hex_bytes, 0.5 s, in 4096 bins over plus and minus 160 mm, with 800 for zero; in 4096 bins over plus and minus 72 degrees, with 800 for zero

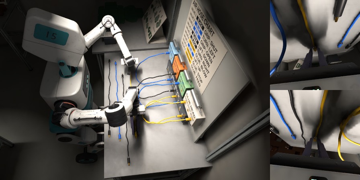R 6 1012 395, 6 71 -70, 100 0 9, 22. L -47 1012 1009, -6 71 71, -100 0 -8, 22. Base. Camera 1037, 0 82 58, 100 0 0

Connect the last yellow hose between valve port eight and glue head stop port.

8427FC848800800800D368437F584B800800800D37800800800
